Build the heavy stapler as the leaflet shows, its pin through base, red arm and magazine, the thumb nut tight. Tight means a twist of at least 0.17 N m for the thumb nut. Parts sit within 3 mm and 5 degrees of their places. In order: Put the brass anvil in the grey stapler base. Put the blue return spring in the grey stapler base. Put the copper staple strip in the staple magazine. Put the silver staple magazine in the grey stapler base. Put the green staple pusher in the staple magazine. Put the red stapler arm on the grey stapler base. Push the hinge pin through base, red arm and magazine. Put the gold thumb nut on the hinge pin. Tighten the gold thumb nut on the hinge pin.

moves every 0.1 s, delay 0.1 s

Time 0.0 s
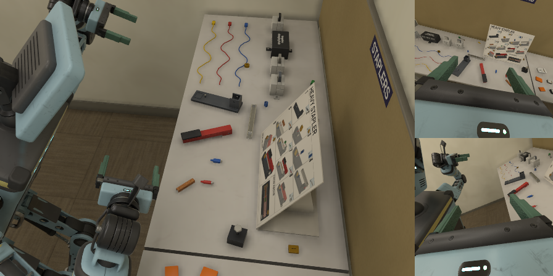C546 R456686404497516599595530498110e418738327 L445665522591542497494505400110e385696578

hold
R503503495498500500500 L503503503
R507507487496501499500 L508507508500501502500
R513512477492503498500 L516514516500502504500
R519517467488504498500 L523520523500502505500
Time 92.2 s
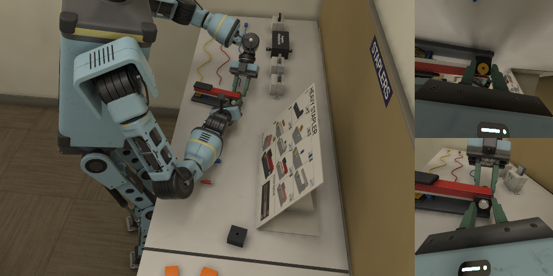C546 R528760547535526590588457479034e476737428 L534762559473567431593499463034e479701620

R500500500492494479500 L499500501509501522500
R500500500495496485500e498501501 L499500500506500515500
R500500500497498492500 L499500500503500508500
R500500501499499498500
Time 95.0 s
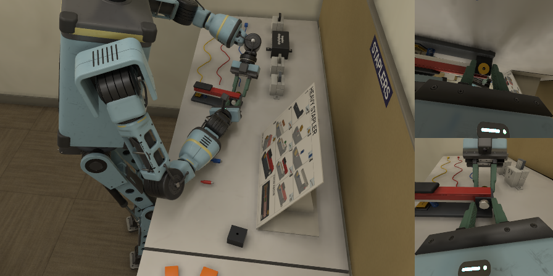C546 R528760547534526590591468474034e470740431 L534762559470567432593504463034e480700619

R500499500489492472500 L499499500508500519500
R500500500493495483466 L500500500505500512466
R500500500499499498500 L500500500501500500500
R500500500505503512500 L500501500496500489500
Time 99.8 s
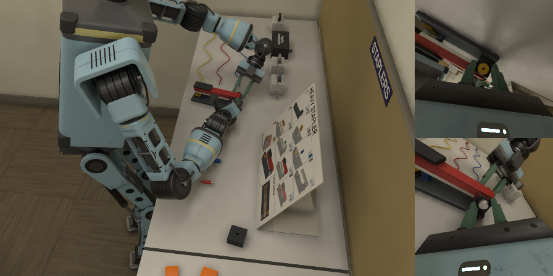C546 R528760547535525590571430492024e475738429 L533762559452563439588533465032e489698604

R500501500511508530500 L501501501492500479500
R499500500516512543500e480510510 L501501500489500473500
R499500500518514549500 L501501500488500470500
R499500500518515550500 L501500500488500469500
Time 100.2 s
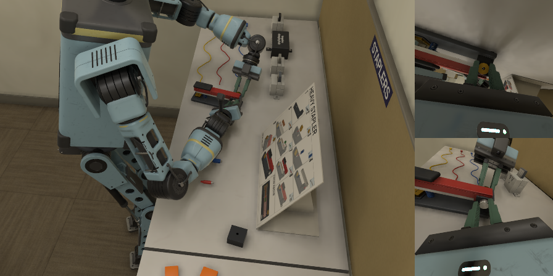C546 R528760547534526591591466476020e471740431 L533762559469567433593505463022e481699618

R499500500518515549500 L501500501488499470500
R499500500518515547500e470512522 L501500501488499470500
R499500500514511536500 L501500501491499475500
R499501500508507523500 L501500502494500482500
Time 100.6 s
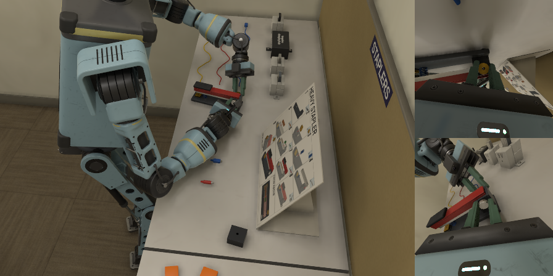C546 R528760547534526590580542458020e459745440 L534762558498560420584458466022e467705631

R499501500503504511500 L500500502497500490500
hold
hold
R499501501497498493514 L500500502501500501512
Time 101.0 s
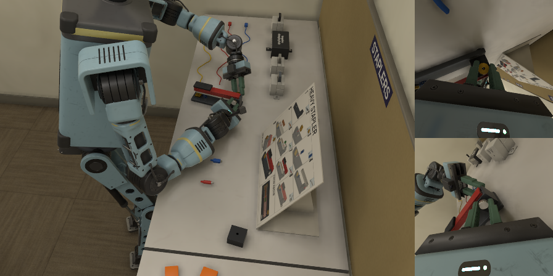C546 R528760547534526590566561457020e455747443 L534762558508554416576443470022e462708633

R500501502494496484500 L500501503502500504500
R500500501489492472500 L500501502504500510500
R500499501485489462500 L499500501507500517500
R501500501484489458500 L499500500508500520500
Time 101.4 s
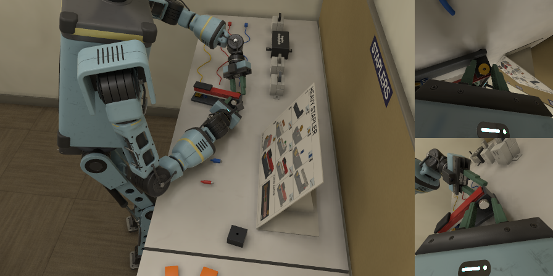C546 R528760547534526590581541458034e459745440 L534762559503557418580450468034e465706632

R500501501484488458500 L499501500509500521500
R500502501483488458500 L499501501509500521500
R502499500484488458500 L500499501508500520500
R500498501485488458500 L499499500508500520500
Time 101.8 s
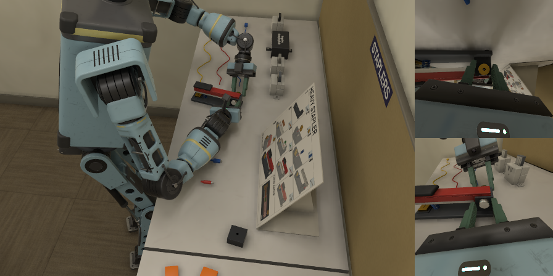C546 R528761547535527590592474472034e469741433 L534763559484566426591482464034e474701626

R500499501485488458500 L498500500508500520500
R500500501484488458500 L499500500508500520500
R500500500485488461500e509494497 L499500500507500518500
R499500500488491470500 L499500500506500515500
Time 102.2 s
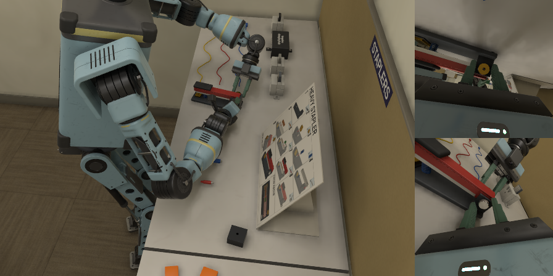C546 R528760547535526590559419500034e476737429 L533762559464566434592514464034e484698615

R500500500493494481466e501500500 L499500501504500510466
R500500500499499497500 L500501500500500499500
R501500500505504512500 L501501500496500488500
R499500501511508529500 L501501500492500479500
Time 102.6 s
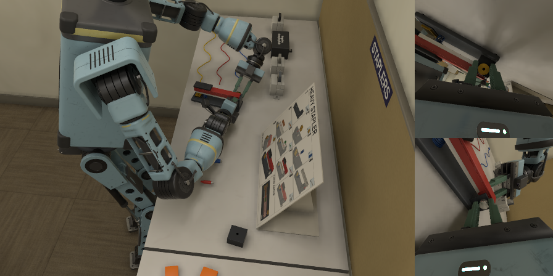C546 R528760547535526590533407514020e476737429 L533762559456564438589528465023e487698608

R499500500516512543500e484509508 L501501500489500472500
R499500500518514549500 L501500500487501469500
R500500500519515550500 L502500500487501468500
R500500500519515549500 L502500500487500468500
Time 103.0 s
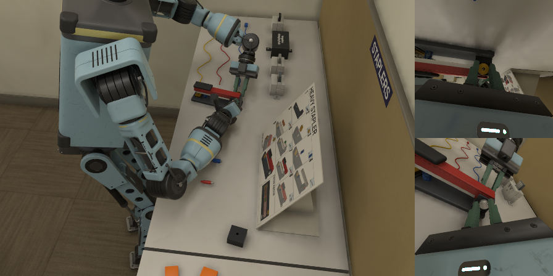C546 R528760547534526590579440488020e470741432 L534762559480566428592487463022e476701624

R500500500518514546500 L501500500488500468500
R499501500513510535500 L501500501490500474500
R499501500508506521514 L500500501493500483512
R499501500501502503500 L500500501499500496500
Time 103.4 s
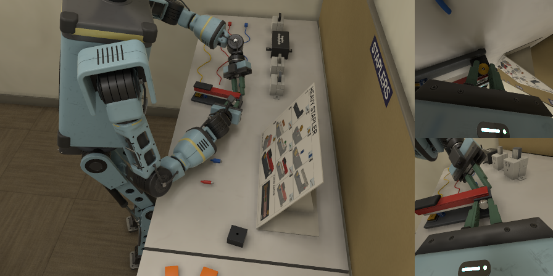C546 R528760547534526591593506464020e459746440 L534762558507555417576443469022e463708633

R499501500495498488500 L499501501503500507500
R501499500490494475500 L500500500507500517500
R502500500488491467500 L499502500509500523500
R501500500486489463500 L499500500510500525500
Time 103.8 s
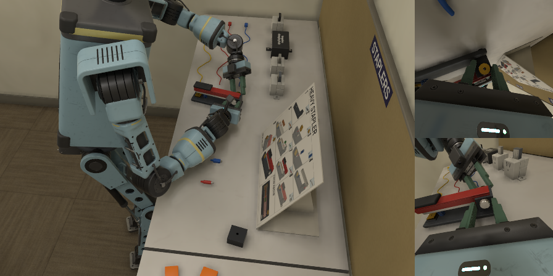C546 R528760548534526590594492466034e460745439 L534762559503558418580450468034e465706632

R500500500486489463500 L498501500511500526500
R500499500486490463500 L498500501510500526500
R500501500486490463500 L498500501510500526500
R500500500486489464500 L499500500510500525500
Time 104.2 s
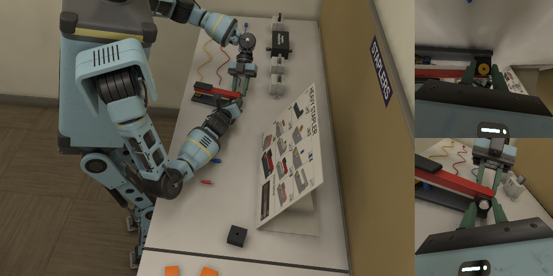C546 R528760548535526590577438488034e469741433 L533762559479566428592489463034e477701624

R500500500487490466500 L499500500510500523500
R500500500489492472500 L499500500508500519500
R500500500493495482466 L499500500505500512466
R500500500499499497500 L500500500500500500500
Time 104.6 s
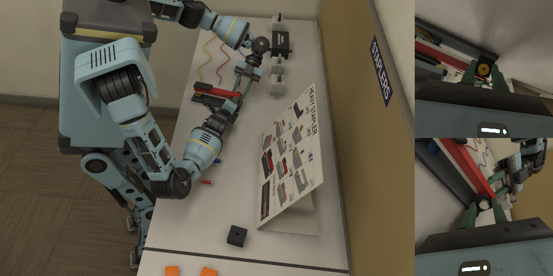C546 R528760548535526590537408512034e475738429 L533762559457565437590526465034e487698609

R500500500505503513500 L500501500496500489500
R500500501511508530500 L500501500492500479500
R500500500516512543500e482509509 L501501500489500472500
R499501500518514549500 L502500500487501469500
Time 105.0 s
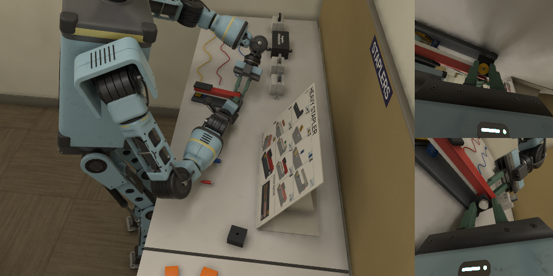C546 R528760548534526590552415505032e474739430 L533762559465567434592512464023e483699616

R500500500519515550500 L502500500487501468500
R499500500519514549500 L501499500487501467500
R499500500518514546500 L501499500488500469500
R499500500513511535500 L500499500490500475500
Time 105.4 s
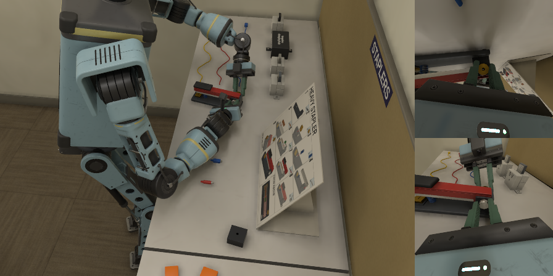C546 R528760548534526590593476472020e463744437 L534762558496562421586462466022e469704630

R499500500508507521514 L500499501493500483512
R499500500502501504500 L499500501498501495500
R499500500495497488500 L499500500503501507500
R501500499490494475500e516495486 L500500499507500517500
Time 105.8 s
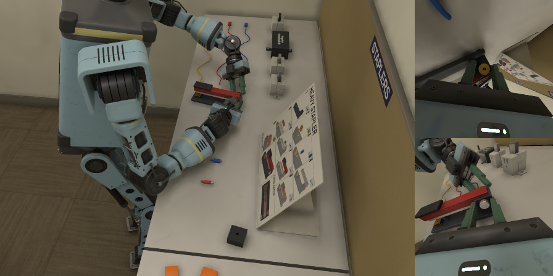C546 R528760548534526591592512462034e457746442 L534762559510553416574439471034e461709633

R501501500488491466500 L500501500509500523500
R501500500487489463500 L499502500510500525500
R500500500486489463500 L498501500511500526500
R500500500486490463500 L498500501511500526500
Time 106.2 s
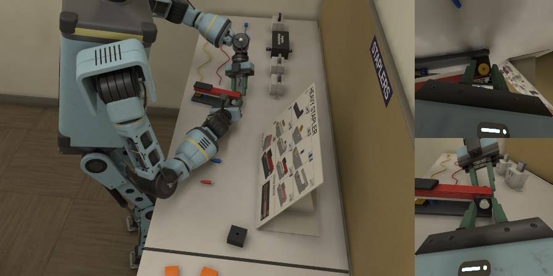C546 R528760548534526590590463476034e465743435 L534762559492563423588468465034e471703629

R500500500486490463500 L499500501510500525500
R501500500486490463500 L499500500510500525500
R500500500487490465500 L498500500509500523500
R500500500489492473500 L499499500507500519500
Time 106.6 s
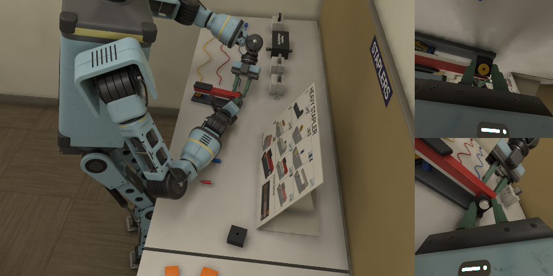C546 R528760548535526590557418501034e472739431 L533763559467567433593510464034e482699617

R500500500493495483466 L499500500505500513466
R499500500499499498500 L500500500501500500500
R500500500505503512500 L500501500496500489500
R500500501511508530500 L501502500492500479500
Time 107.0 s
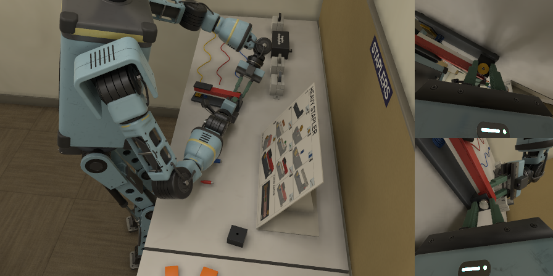C546 R528760547535526590533407514021e476738429 L533762559456564438589528465023e487698608

R500500500516512543500 L501501500489501472500
R499500500519514549500 L501501500488501468500
R499500500519515550500 L501501500487500467500
R499500500518514549500 L501500500487501467500
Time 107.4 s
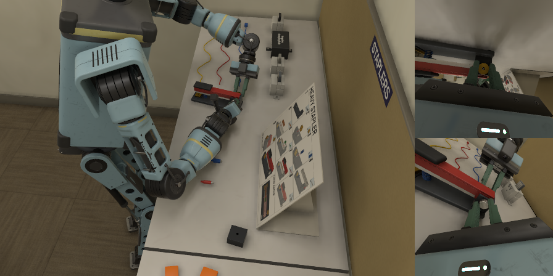C546 R528760547534526590579440488020e469741433 L534762559480566428592488464022e476700624

R499500500518514547500e473510520 L501500500488501469500
R499500500514511536500 L501500500490500474500
R499500500508506521514 L500500501494500482512
R499500500501501503500 L500501501499500495500
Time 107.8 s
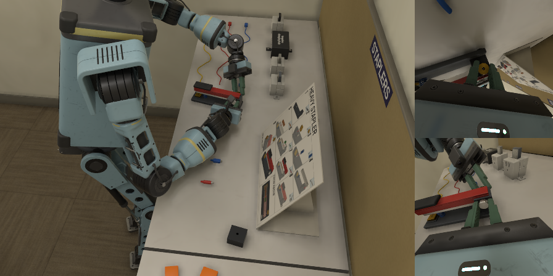C546 R528760548534526590593506463020e458746441 L534762558507554416577443470022e463708632

R500500500495498488500 L499501500503500507500
R501500500491494475500 L500500499507500517500
R501500500488491467500 L499501500509500523500
R501501499486490464500 L499500500510500525500
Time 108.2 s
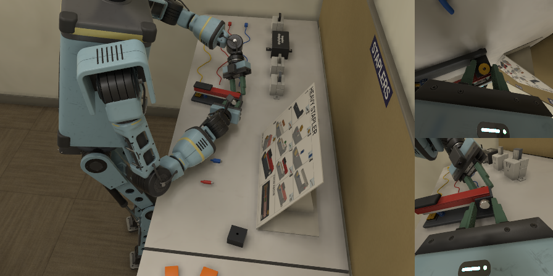C546 R528760548534526590594492466034e460745439 L534762558503558418580450468034e465706632

R500500500486489463500 L498501501511500526500
R500500500486489463500 L498501501510500525500
R500500500486490463500 L499500500510500525500
R500500500486490464500 L499500500510500525500
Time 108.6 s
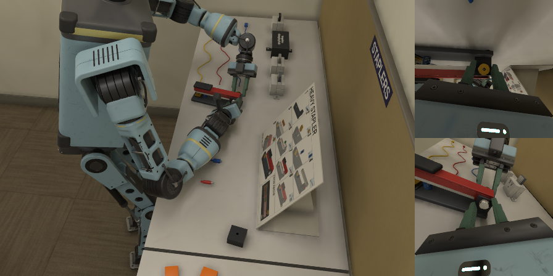C546 R528760548535526590577438488034e469741433 L533763559480566428593489464034e476700624

R500500500486490465500 L499500500509500524500
R500500500489492472500 L498500500507500519500
R500500500493494481500 L499500500506501514500
R500500500497497490500 L499500500503501507500
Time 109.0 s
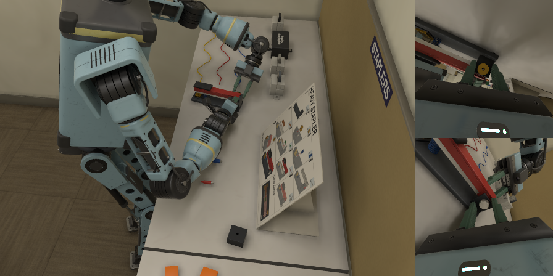C546 R528760548535526590537408512034e475738430 L533762559457565437590525465034e486698609

R500500499499499497500 L500500500
R499500500
hold
R500500501500500502466 L500500500500500499466
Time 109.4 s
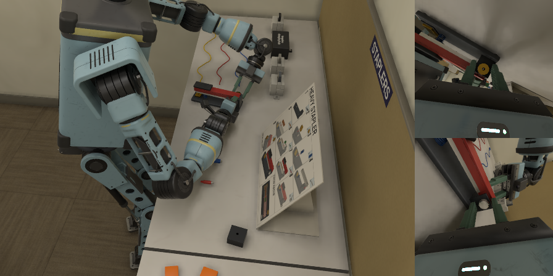C546 R528760547535526590528405516034e476737429 L533762559453563439588532465034e489698605

R500500500503502507500 L500501500498500494500
R500500500506505515500 L501501500495500487500
R500501500511509530500 L501501500491500478500
R500501500516512543500 L501501500489500472500
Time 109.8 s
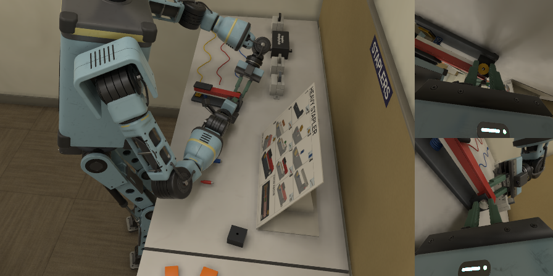C546 R528760548535525590539409511020e475738430 L533762559459565437591522464023e486698611

R500501500518513548500 L501500500488500469500e469506541
R500501500518514550500 L502500499487500468500
R500501500518515550500 L502500500487501468500
R499501500518515547500 L501500500488500469500
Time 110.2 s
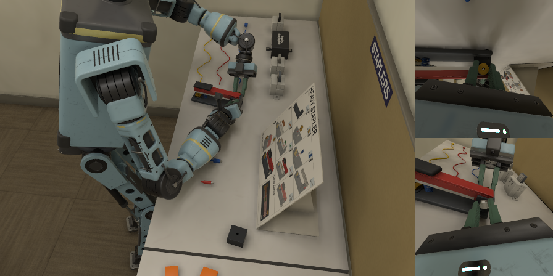C546 R528760548533526590588457480020e466743435 L534762559488565425590475464023e473701628

R499501500514511535500 L501500500490500475500
R499501500508507522500 L500500501493500482500
R499501500503503510500 L500500501497500490500
R499501500501501503500
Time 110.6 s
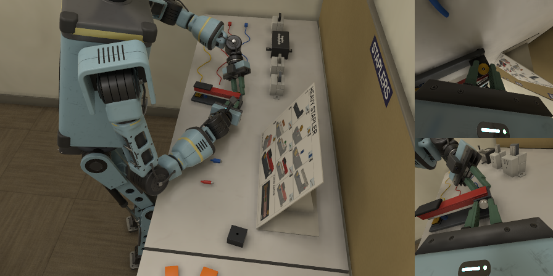C546 R528760547534526590592513462020e456746443 L535762558511552415573438471023e461708633

hold
hold
R500501501496498492514 L499501502503499506510
R500501501493496483500 L499500503506499513500
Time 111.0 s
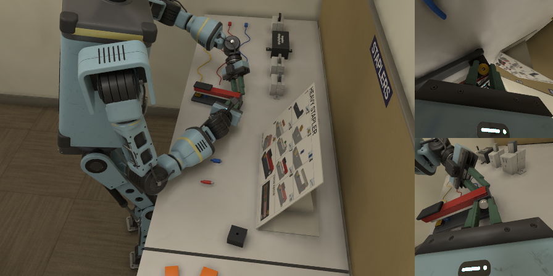C546 R528760547534526591591517461020e456746443 L535762558512551415571436472023e460709633

R501500501489493472500e518494485 L499500502507499517500
R502499500486490462500 L500500500507500519500
R502499500485488458500 L499501500507500520500
R500500501484488458500 L499501500507500519500
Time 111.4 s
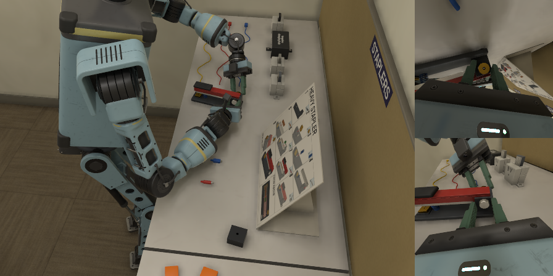C546 R529760548535526590592474472034e462744437 L534762559500560420584457468033e467704632

R500500501484488458500 L498501501507500519500
R499500501484488458500 L499500500508500519500
R500500501484488458500 L499500500508500520500
R500500500484488459500 L499500500507500520500
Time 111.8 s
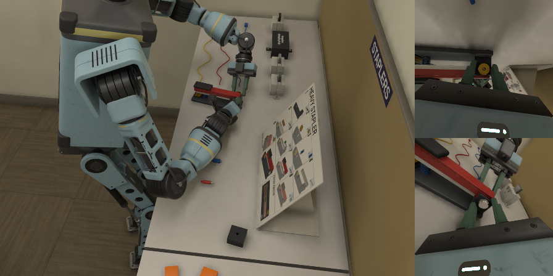C546 R529760548535526590560420500034e472740431 L534762559482567428593487465033e476699625

R500500500484487459500e514492494 L499500500507500519500
R500500500484488460500 L499500500507501518500
R500500500488491469500e504498498 L499500500505501515500
R500500500493494481466 L499500500504500510466
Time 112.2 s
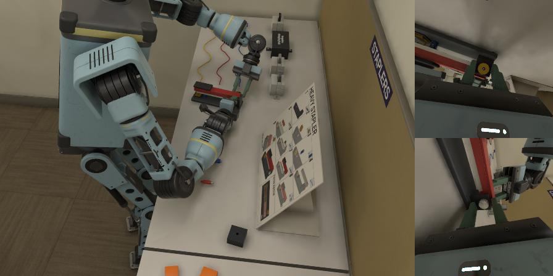C546 R529760548535526590500404528034e477737429 L533762559462566435592518465033e485698614

R500500501499499497500 L499501500500500499500
R499503500504504513500 L501501500496500489500
R499501501511509530500 L501501500492500479500
R499501501516512543500 L501501500490500472500
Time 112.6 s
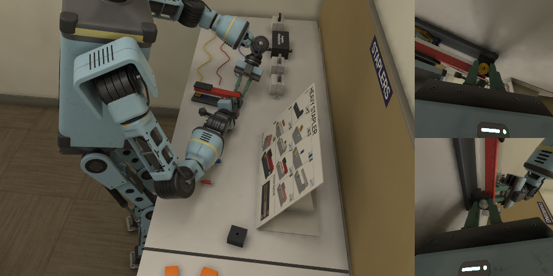C546 R529760548535525590491405530020e477737429 L533762559462566435592519465023e485698613

R499501501518513549500 L501501500489500470500
R499500501519514551500 L501500500489500469500
R499500501519515551500 L501500500489500469500
R500500501518514548500 L501500501489500471500
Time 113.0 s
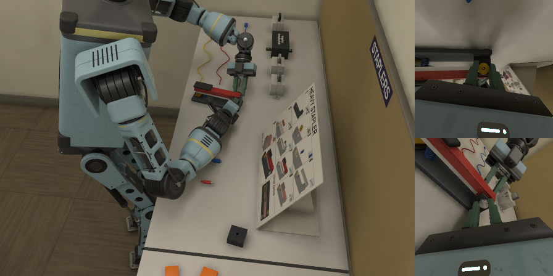C546 R529760548534526590558419502020e468742433 L534762559491565424590473466023e472701629

R500500501515511537500 L501500501491500476500
R500500501509507522514 L501500501494500483511
R500499501502502505500 L500500501499501495500
R500499501496498489500 L499501501503501507500
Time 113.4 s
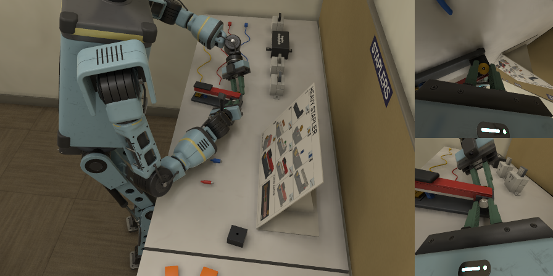C546 R529760548534526590590462478020e459745440 L534762558512553416574439472023e461708634

R501500500492494476500 L499501501506500517500
R500501500488491467500 L499502501509500522500
R501500500486490464500 L499500501509500524500
R500499500486490463500 L499500500509500524500
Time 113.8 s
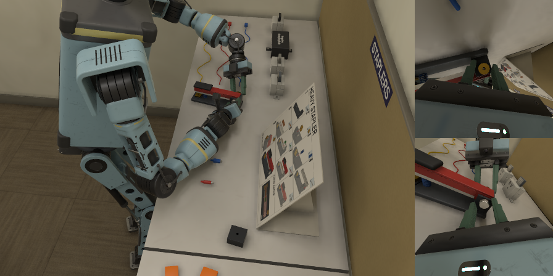C546 R529760548535526590574434491034e464744436 L534762559500561421585458468034e467704632

R500500500486489463500 L499501500509500524500
R500500500486489464500 L499501500509501524500
R501500500486490464500 L499500500509501524500
R500500500487490465500 L498500500509500523500
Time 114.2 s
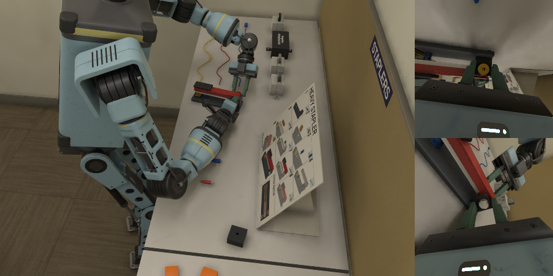C546 R529760548535526590527405517034e473740431 L534763559476567430593496465034e479699622

R500500500490492472500 L498500500507500519500
R500500500493495482466 L499500500505500512466
R500500500499499497500 L500500500501500501500
R500502499504503513500 L501501500496500489500
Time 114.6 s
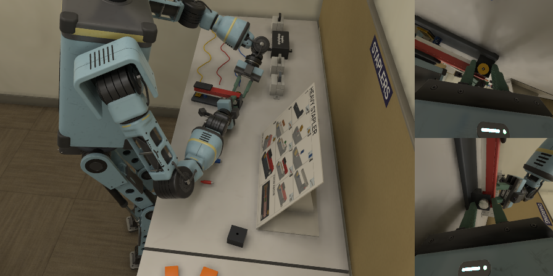C546 R529760548535525590483407532028e477737429 L533762559458565437590526466033e487698610

R499501501511508530500 L501501500492500479500
R499501501516512544500 L501501500490500472500
R499501501518514550500 L501501500489500469500
R499500501519514551500 L501500500489500469500
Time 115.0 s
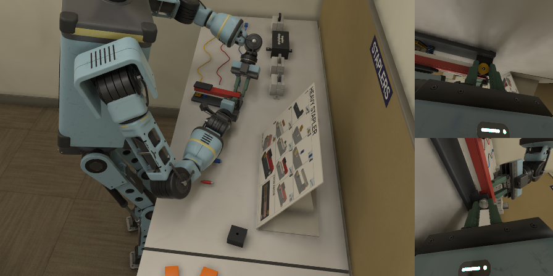C546 R529760547534526590523404518020e473739430 L534762559476567430594497465023e479699622

R499500501519515550500 L501500500489501470500
R500500501518514548500 L501500500489501470500
R499500501515511537500 L501500501491501475500
R500499501509507522514 L500500501494500483510
